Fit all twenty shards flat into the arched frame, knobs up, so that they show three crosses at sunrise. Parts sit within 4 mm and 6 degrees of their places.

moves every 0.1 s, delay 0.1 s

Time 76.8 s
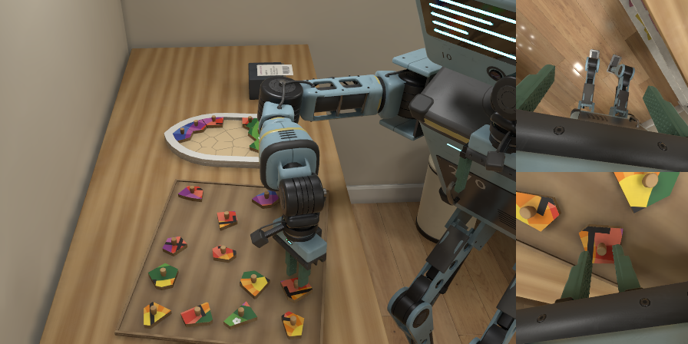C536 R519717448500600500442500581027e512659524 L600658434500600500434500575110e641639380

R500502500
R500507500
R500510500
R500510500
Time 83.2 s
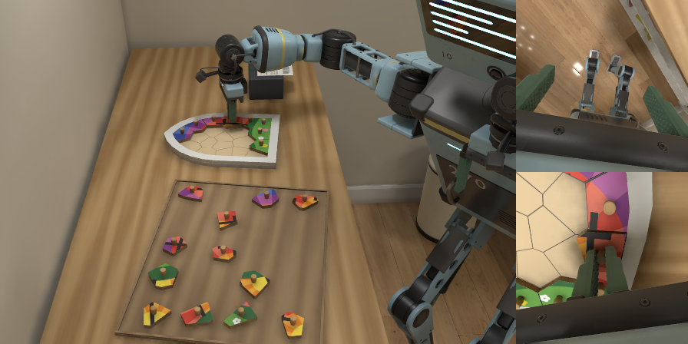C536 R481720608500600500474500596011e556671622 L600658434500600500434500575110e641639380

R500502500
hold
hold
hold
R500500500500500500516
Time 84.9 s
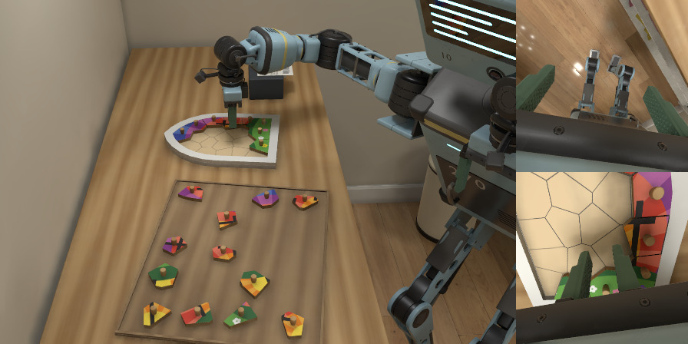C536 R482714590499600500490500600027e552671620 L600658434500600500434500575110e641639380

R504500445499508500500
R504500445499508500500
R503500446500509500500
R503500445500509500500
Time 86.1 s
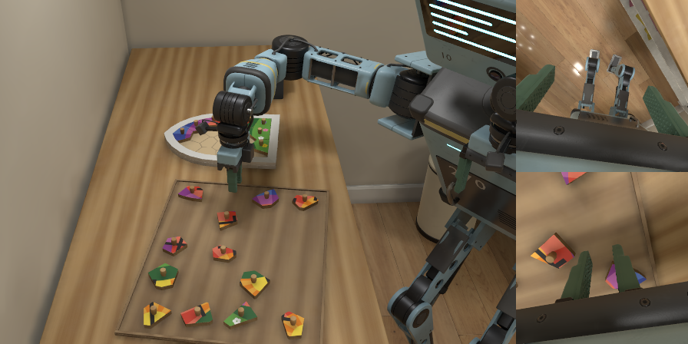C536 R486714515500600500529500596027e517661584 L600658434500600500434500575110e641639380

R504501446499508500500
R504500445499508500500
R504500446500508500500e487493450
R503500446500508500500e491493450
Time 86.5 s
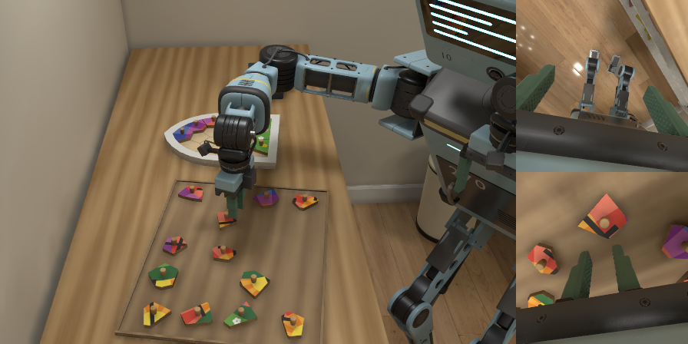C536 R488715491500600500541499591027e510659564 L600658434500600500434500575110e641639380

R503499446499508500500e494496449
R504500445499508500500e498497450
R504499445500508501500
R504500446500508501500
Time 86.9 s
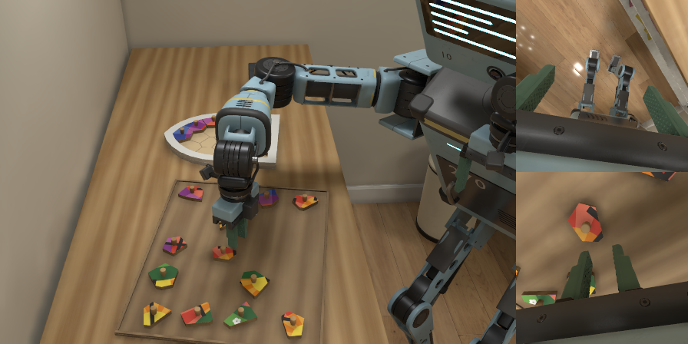C536 R489714467500600500552500586027e509657540 L600658434500600500434500575110e641639380

R504501446500508500500
R503500447499509500500
R503499448499508501500
R503502454500508501500
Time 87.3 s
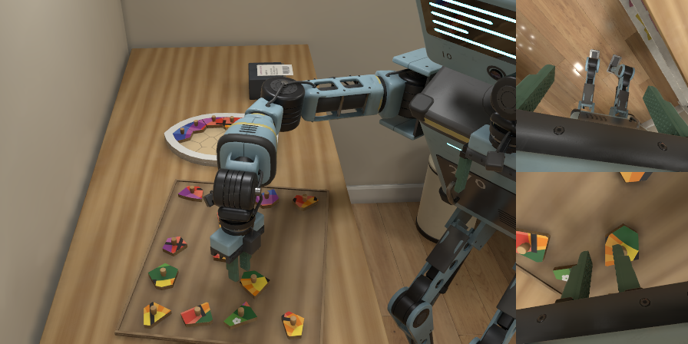C536 R490714444500600500562500578027e515658516 L600658434500600500434500575110e641639380

R503505462500508501500
R501507473499506501500
R500507484499504500500
R500506493
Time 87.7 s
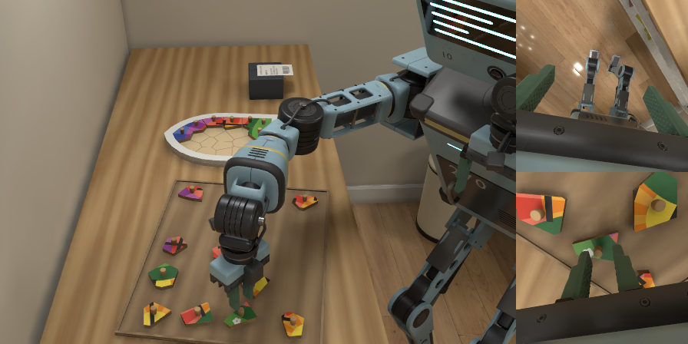C536 R491717431500600500569500572027e522661501 L600658434500600500434500575110e641639380

R500503497500501500500
hold
hold
hold
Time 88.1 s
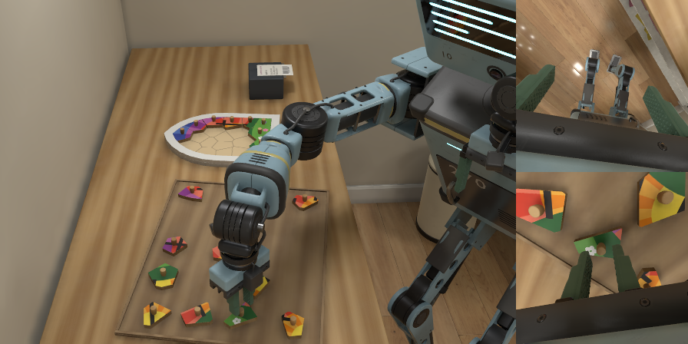C536 R491718430500600500570500572027e523661500 L600658434500600500434500575110e641639380

R499504500
R498508500
R499510500
R500510500
R500508500
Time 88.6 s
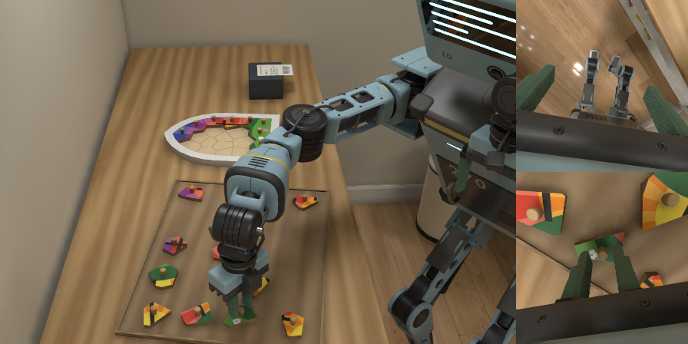C536 R490721430500600500570500572027e523663500 L600658434500600500434500575110e641639380

R500504500
R500501500
R500500501500500501480
hold
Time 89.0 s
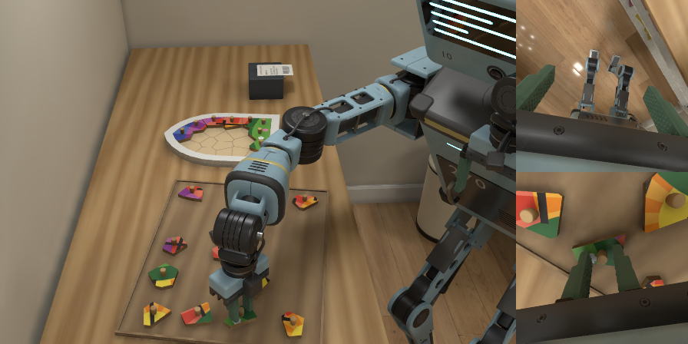C536 R491723430500600500570500572026e523664500 L600658434500600500434500575110e641639380

R499500500500500500500
hold
hold
R501500500500500500496
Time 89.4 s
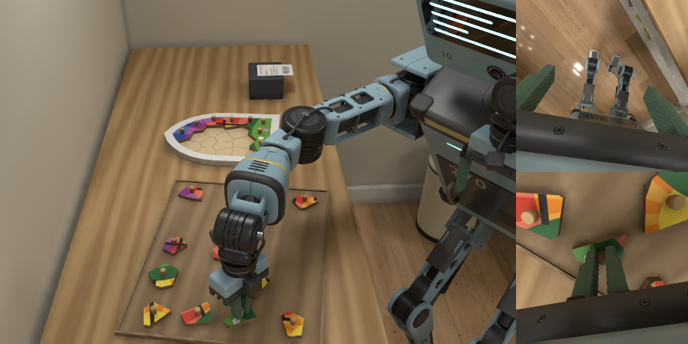C536 R490723430500600500570500571011e523664500 L600658434500600500434500575110e641639380

hold
hold
hold
R500490500
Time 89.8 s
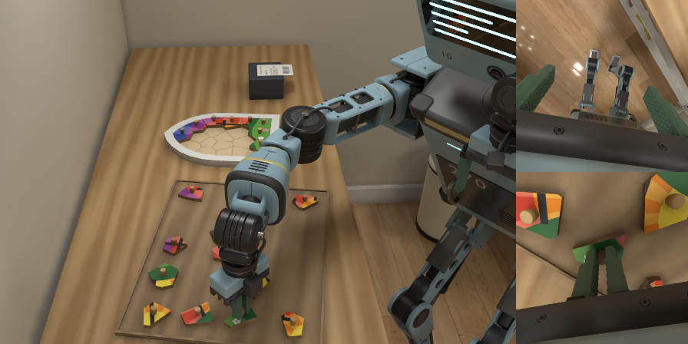C536 R491723430500600500570500572011e523664500 L600658434500600500434500575110e641639380

R500480501500499500500
R500475504500494500500
R500478510500489500500
R501484520500485500500
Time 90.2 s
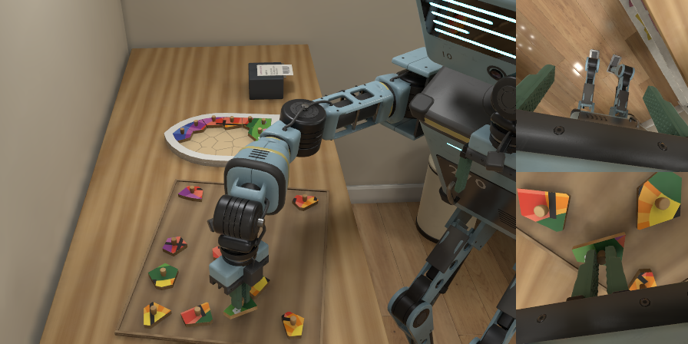C536 R491713432499600500563500577011e521659503 L600658434500600500434500575110e641639380

R501491530500483499500
R501496538500482499500
R501499542500482500500
R502500544501481500500
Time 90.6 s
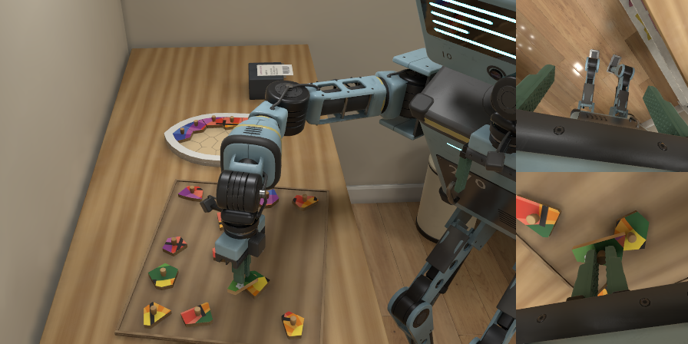C536 R491711445500600499544501590011e515657516 L600658434500600500434500575110e641639380

R502500545501481499500
R501500544501482499500
R501500544500482500500e494497544
R502500543500482500500
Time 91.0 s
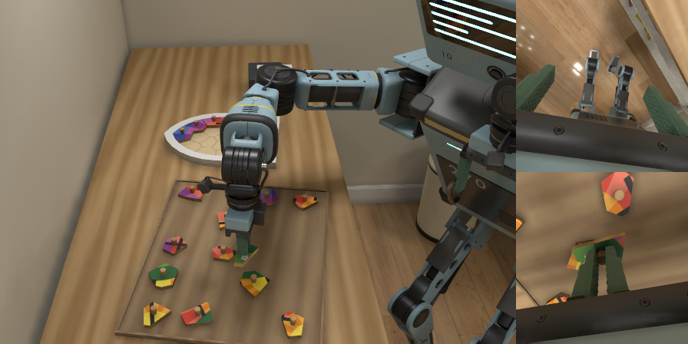C536 R492711467499600500514501599011e509656542 L600658434500600500434500575110e641639380

R502500544501481499500
R501500544501481499500
R501501544500482500500
R501500544500482500500
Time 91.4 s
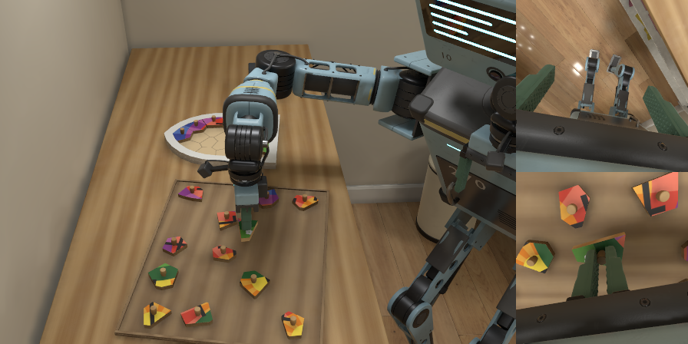C536 R493711486500600500485500599011e510657561 L600658434500600500434500575110e641639380

R502500544501482500500
R502500543501482500500
R501500543500482499500
R501500544500482499500
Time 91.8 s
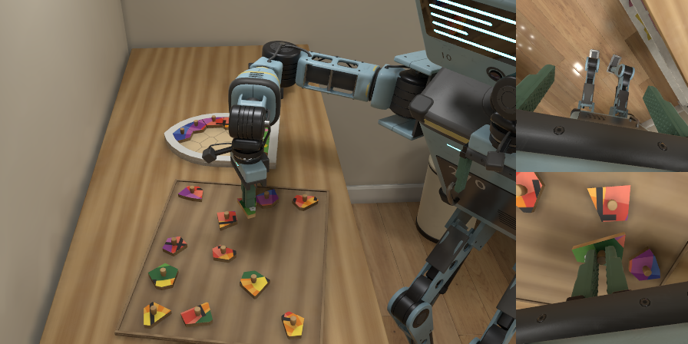C536 R494711505500600500459500591011e515660579 L600658434500600500434500575110e641639380

R502501544500481500500
R502500543501481500500
R501500543501482500500
R501500543500482500500
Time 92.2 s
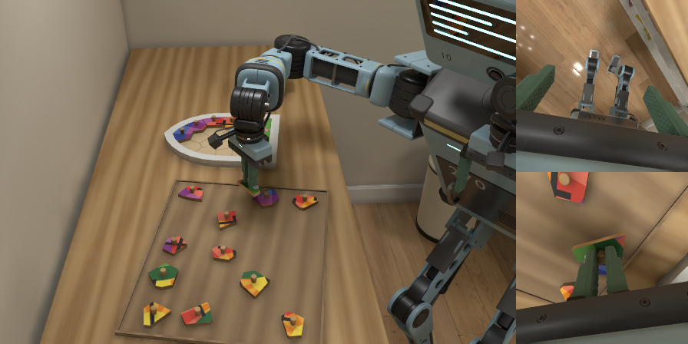C536 R495711524500600500435500576011e524663595 L600658434500600500434500575110e641639380

R502500544500482500500
R502500544500481500500
R502500544501481500500
R502500544501482500500
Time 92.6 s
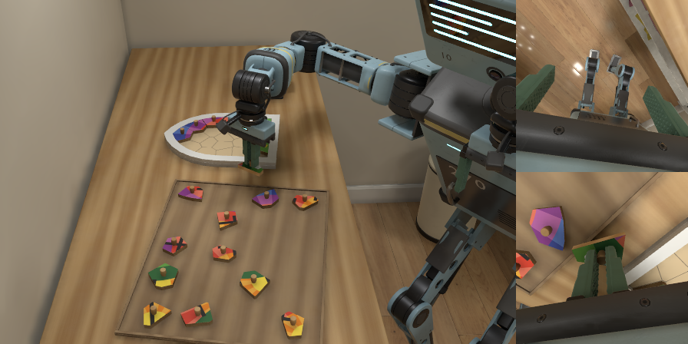C536 R496711541500600499418500558011e533665606 L600658434500600500434500575110e641639380

R501500543500482500500e528509523 Le500500500
R501500541500481500500e526509519
R501501537501482500500e523508515
R501504529501483500500e518507511
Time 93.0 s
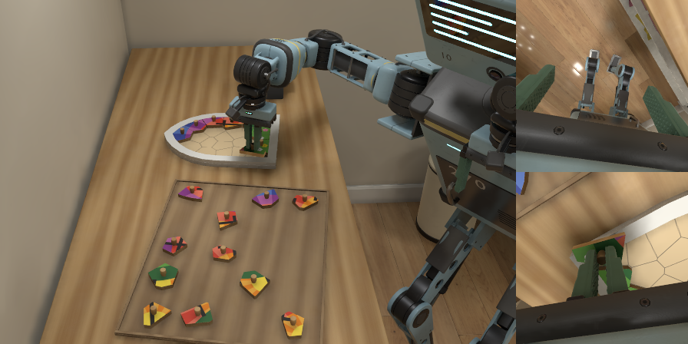C536 R497711561500600500405500530011e547669617 L600658434500600500434500575110e641639380

R501508519500485500500
R500513511500489500500
R500515505500494500500
R500510502500497500500
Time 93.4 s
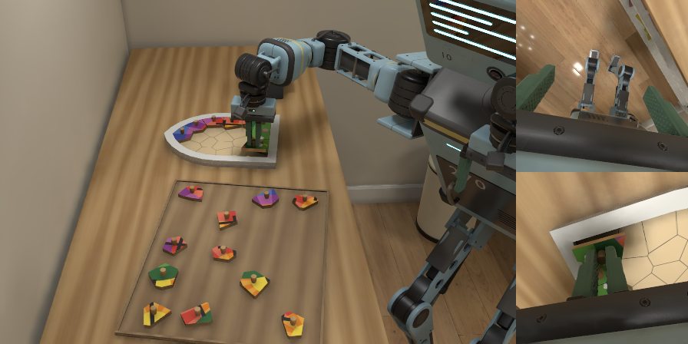C536 R497716567500600500401500513011e552671620 L600658434500600500434500575110e641639380

hold
hold
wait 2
R500502499500501500500
R500504499
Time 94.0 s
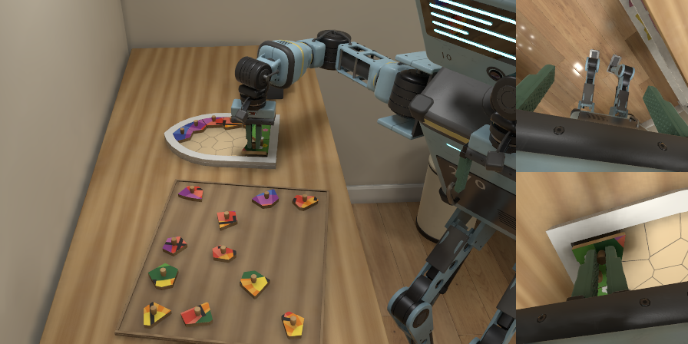C536 R497717567500600500401500513011e552671620 L600658434500600500434500575110e641639380

R500505500
R500505500
R500505500
R501505500
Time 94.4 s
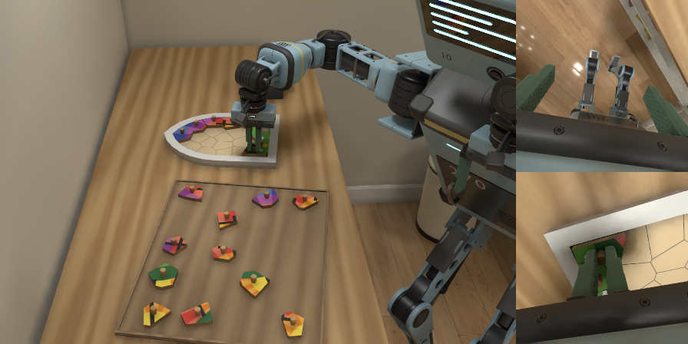C536 R497719567500600500401500513011e552671620 L600658434500600500434500575110e641639380

R503504499
R503503499
hold
R500501500
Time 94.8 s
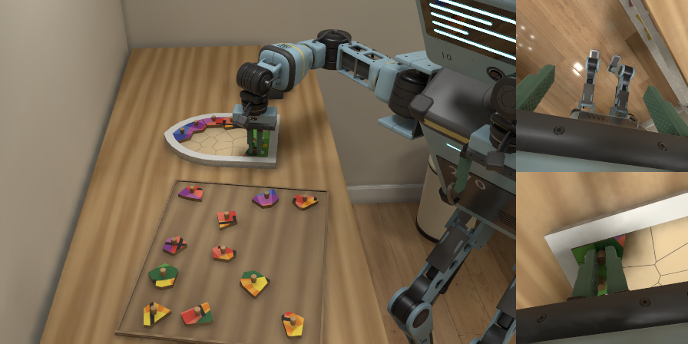C536 R498720567500600500401500513011e553671620 L600658434500600500434500575110e641639380

hold
hold
hold
R500500500500500500516
hold
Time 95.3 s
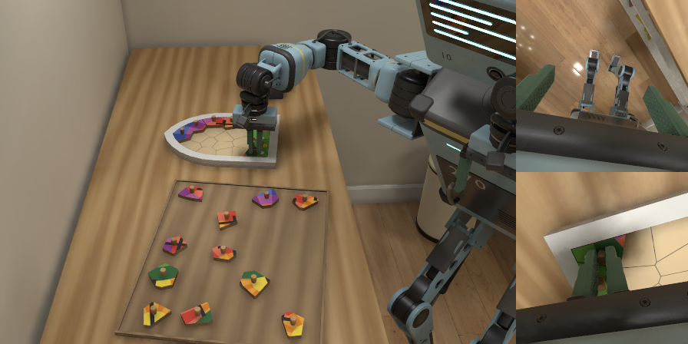C536 R498721567500600500401500513018e553671620 L600658434500600500434500575110e641639380

hold
hold
R500495500500502500500
R500487500500504500500
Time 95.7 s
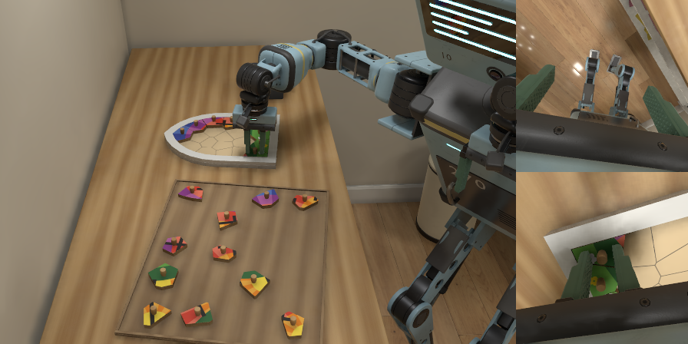C536 R498721567500600500401500514027e553671620 L600658434500600500434500575110e641639380

R501485496500508500500
R502488490500512500500
R503492481500515500500
R505496471500516499500
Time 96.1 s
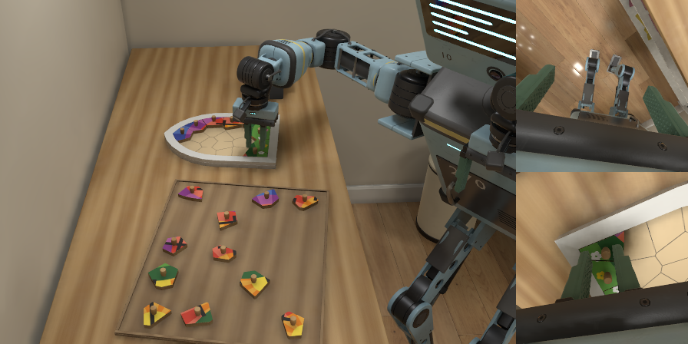C536 R499715562499600500405500531027e550669619 L600658434500600500434500575110e641639380

R506499464500516499500
R506500459500516500500
R507500457500517500500
R507500457500517500500
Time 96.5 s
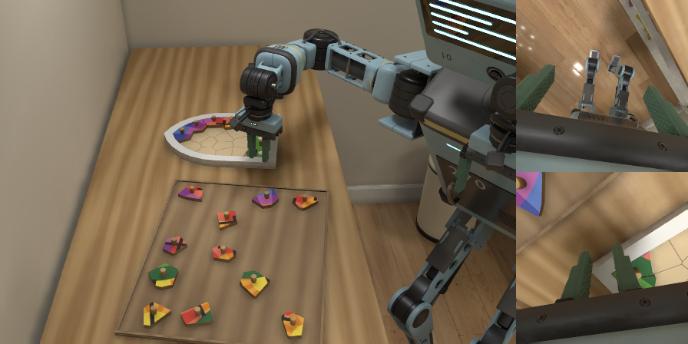C536 R501714545500600500415500553027e539667611 L600658434500600500434500575110e641639380

R507500458500516500500
R507500459500516500500
R506502463499516500500
R505505470499516500500
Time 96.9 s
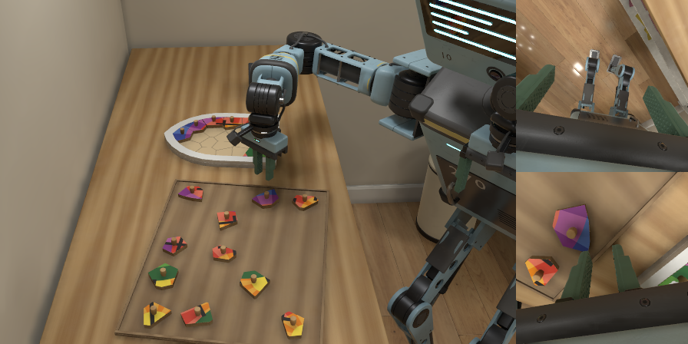C536 R504715528500600500431500572027e528664600 L600658434500600500434500575110e641639380

R503507479500513500500e487496485
R502508487500509500500e492497490
R501505493499505500500e496499496
R500502498500502500500e498500499
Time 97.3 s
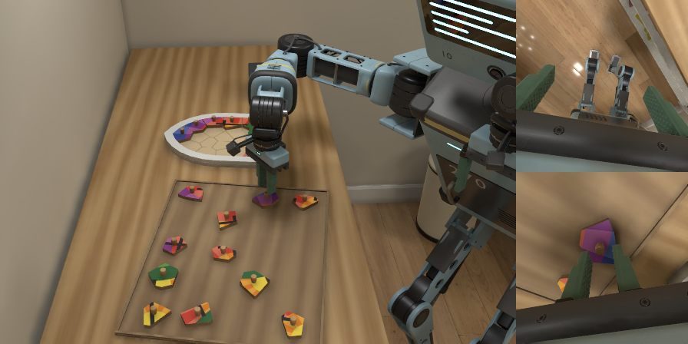C536 R505718521500600500442500582027e524664595 L600658434500600500434500575110e641639380

R500500500e500499500
hold
hold
R500504500
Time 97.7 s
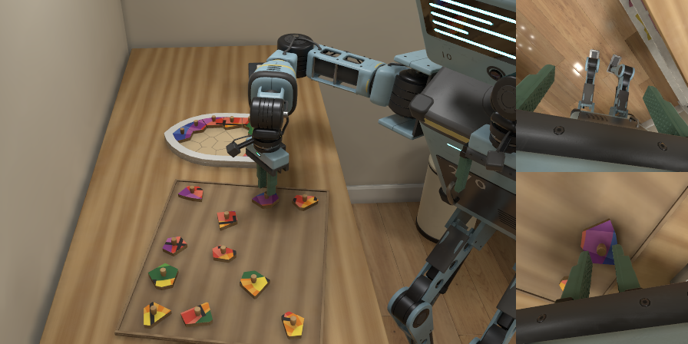C536 R505718521500600500442500582027e524663595 L600658434500600500434500575110e641639380

R500508500
R500510500
R500509500
R500507500
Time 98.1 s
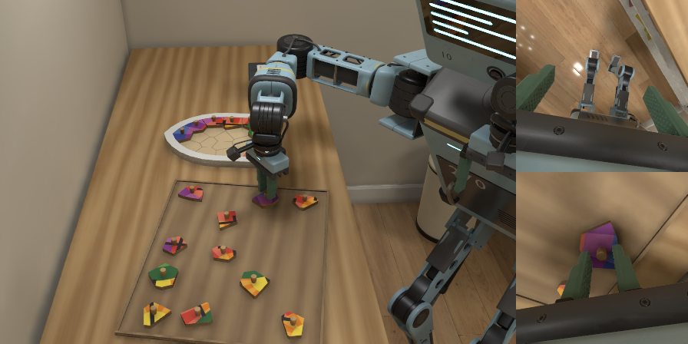C536 R505721521500600500442500582027e524664595 L600658434500600500434500575110e641639380

R500504500
R500502500
hold
hold
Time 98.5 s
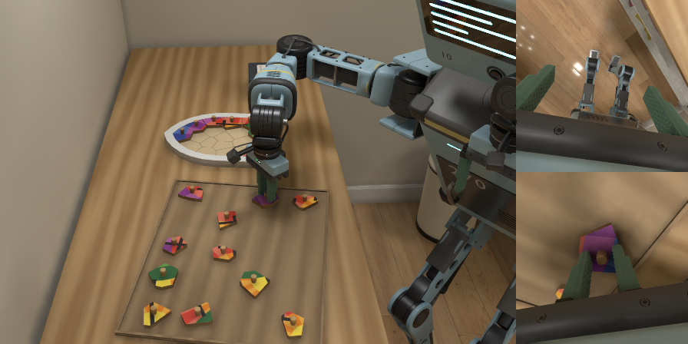C536 R505723521500600500442500582027e524664595 L600658434500600500434500575110e641639380

R500500500500500500480
hold
hold
hold
hold
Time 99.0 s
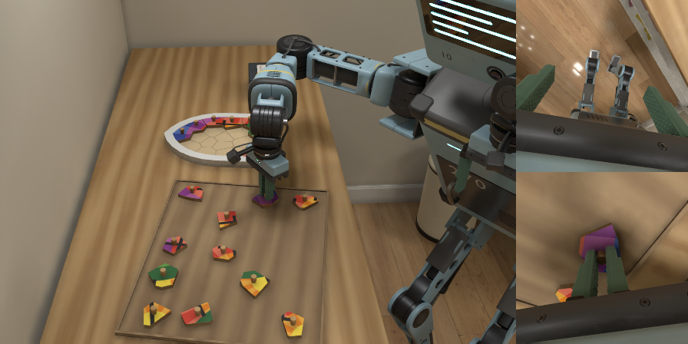C536 R505723521500600500442500582011e524664595 L600658434500600500434500575110e641639380

hold
R500490500500500500496
R500480501
R498476503500495500500
R495478505500489500500
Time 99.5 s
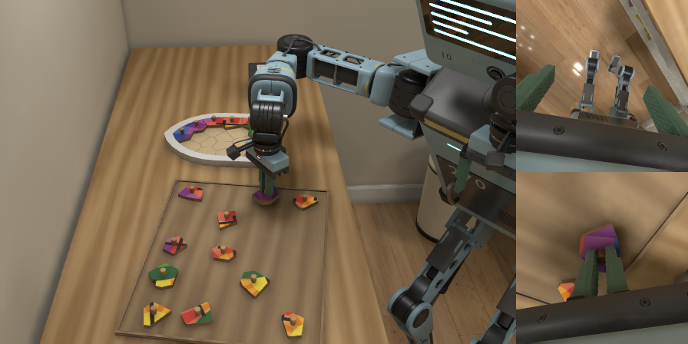C536 R505717521500600500441500581011e524663596 L600658434500600500434500575110e641639380

R490485511500485500500
R485492516500483500500
R482496520500482500500
R480499523500482500500
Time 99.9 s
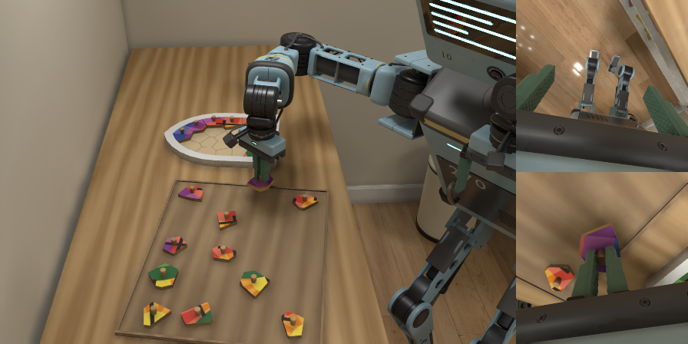C536 R500711527500600500424500565011e527663599 L600658434500600500434500575110e641639380

R479500524500482500500
R478500524500482500500
R478500523500482501500
R479500523500482501500
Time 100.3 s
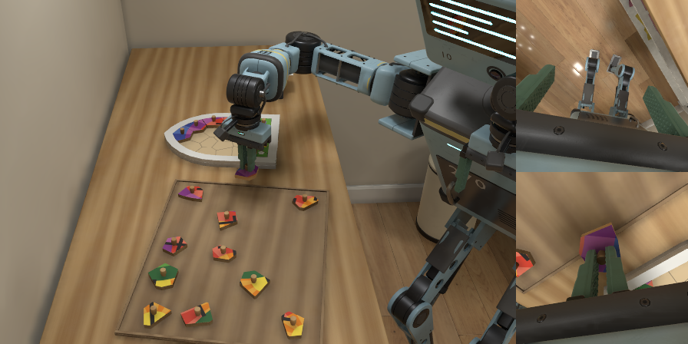C536 R491711537500600500409501542011e530664603 L600658434500600500434500575110e641639380

R479500524501482501500
R478500524501482500500
R479500523500482500500
R479500523500482500500
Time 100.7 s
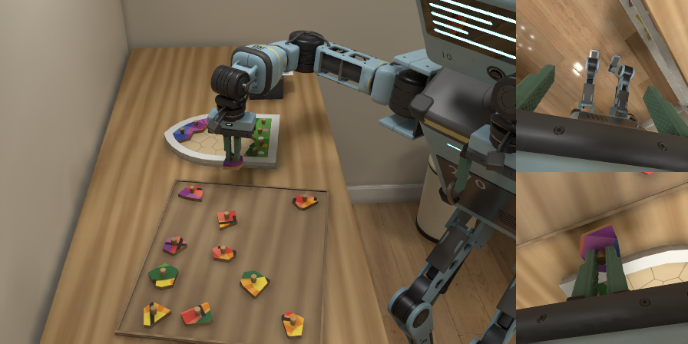C536 R483711546500600500402500520011e531665604 L600658434500600500434500575110e641639380

R479500524500482501500
R479500524500482501500
R479500524500482500500
R478500523501482500500
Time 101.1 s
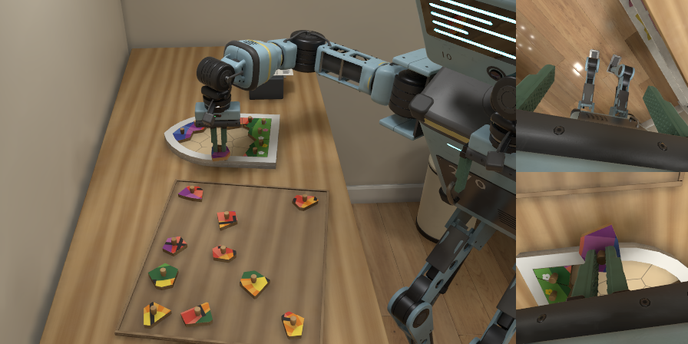C536 R474711557500600500400500493011e532665605 L600658434500600500434500575110e641639380

R478500523501482501500
R479500523500482501500
R479500523500482500500
R479500523501482500500
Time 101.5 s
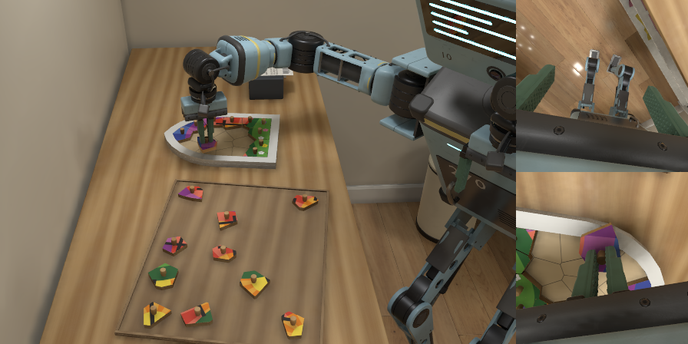C536 R463711569500600500407500463011e530664603 L600658434500600500434500575110e641639380

R480500522501482501500
R482500520500482501500
R487503516500483500500
R491508510500485500500
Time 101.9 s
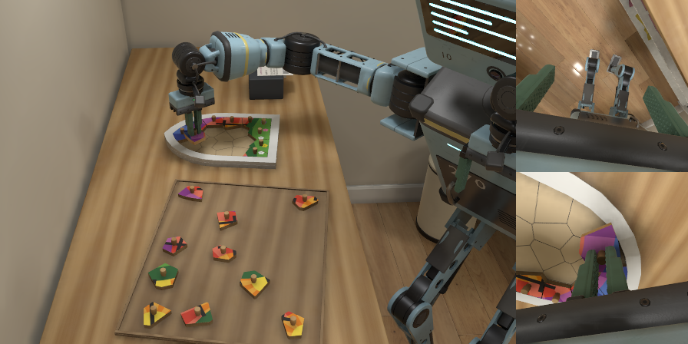C536 R455711578500600500420500440011e527664600 L600658434500600500434500575110e641639380

R494513505501489500500
R497515503501494500500
R499510501
hold
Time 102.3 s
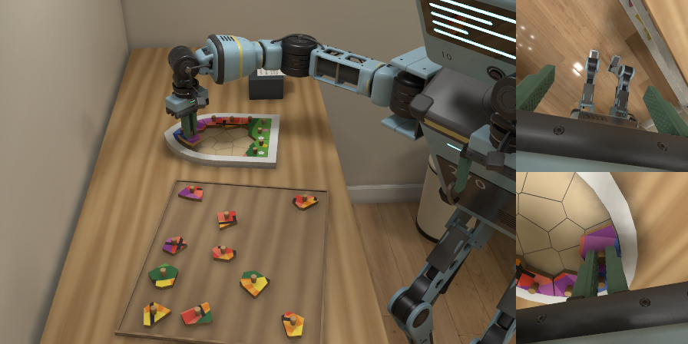C536 R453717580500600501430501429011e527665599 L600658434500600500434500575110e641639380

hold
hold
R500500500
R501502500499499500500
R501504500
